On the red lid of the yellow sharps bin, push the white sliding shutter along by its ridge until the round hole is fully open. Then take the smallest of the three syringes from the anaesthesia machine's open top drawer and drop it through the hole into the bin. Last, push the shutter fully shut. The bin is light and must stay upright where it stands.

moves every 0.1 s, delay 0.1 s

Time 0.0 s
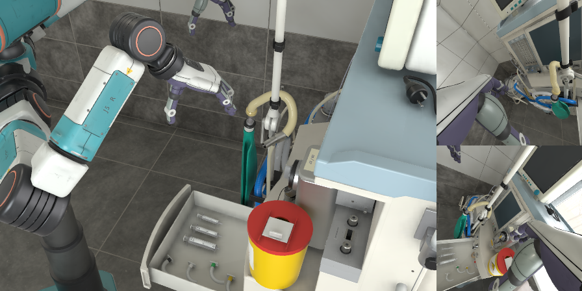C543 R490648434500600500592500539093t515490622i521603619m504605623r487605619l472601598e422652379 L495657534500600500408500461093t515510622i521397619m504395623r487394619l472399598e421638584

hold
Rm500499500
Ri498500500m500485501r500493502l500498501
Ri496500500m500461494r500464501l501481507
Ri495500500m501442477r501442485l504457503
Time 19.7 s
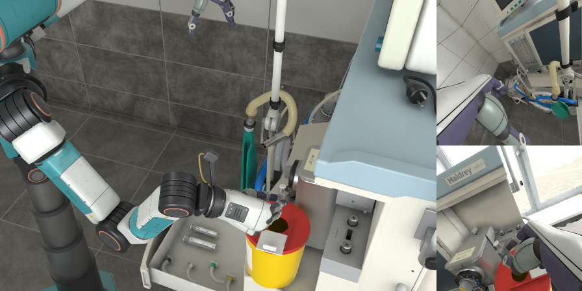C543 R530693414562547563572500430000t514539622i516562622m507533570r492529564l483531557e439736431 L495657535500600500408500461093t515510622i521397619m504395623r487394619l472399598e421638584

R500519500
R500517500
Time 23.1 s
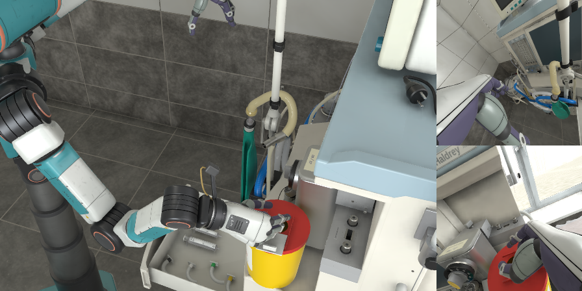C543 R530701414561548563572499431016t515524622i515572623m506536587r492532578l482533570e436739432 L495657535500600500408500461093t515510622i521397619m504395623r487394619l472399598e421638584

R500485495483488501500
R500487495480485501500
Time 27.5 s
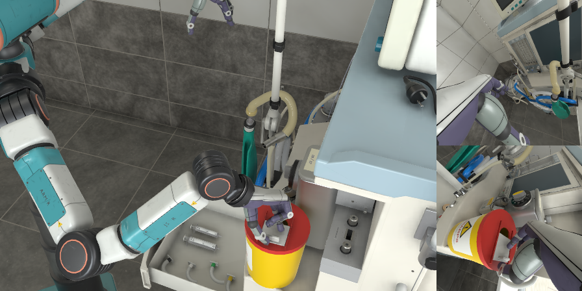C543 R528708407532586461570506571016t515522622i515569622m506536587r492532578l482533570e434708393 L494657535500600500408500461093t515510622i521397619m504395623r487394619l472399598e421638584

R506526514
R506526513i503509500
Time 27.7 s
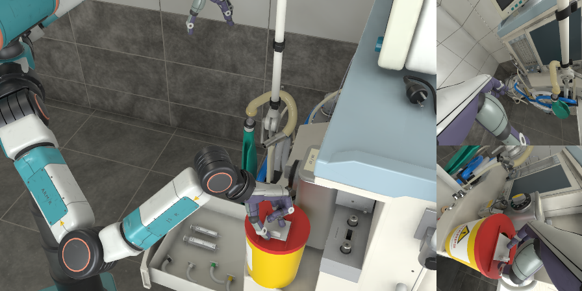C543 R529708410532586461570506571017t515522622i514571623m506536587r492532578l482533570e435708394 L494657535500600500408500461093t515510622i521397619m504395623r487394619l472399598e421638584

R504526508i503509501
R502526504i503511501
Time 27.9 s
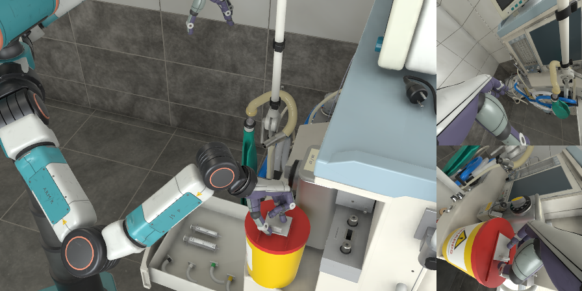C543 R530708412532586461570506571016t515522622i515568622m506536587r492532578l482533570e436708394 L494657535500600500408500461093t515510622i521397619m504395623r487394619l472399598e421638584

Ri503514501
Ri503515501
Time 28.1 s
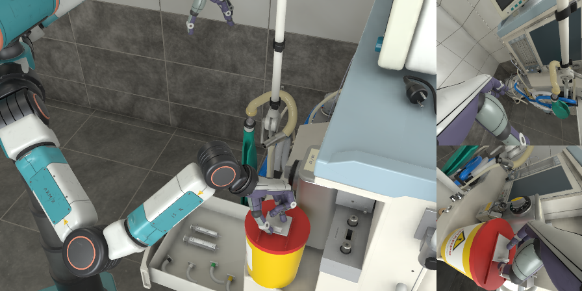C543 R530708413532586460570506571015t515522622i515568623m506536587r492532578l482533570e436708394 L494657535500600500408500461093t515510622i521397619m504395623r487394619l472399598e421638584

R501525503i503516500
R501522503i504517500
R501518502i504518500
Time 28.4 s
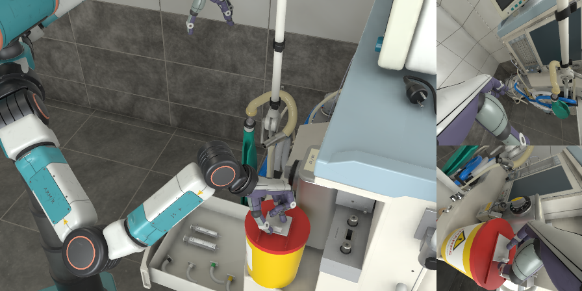C543 R530708412532586460570507571016t515522622i515568623m506536587r492532578l482533570e436708394 L494657535500600500408500461093t515510622i521397619m504395623r487394619l472399598e421638584

R501514502i504519500
R501510502i504519500
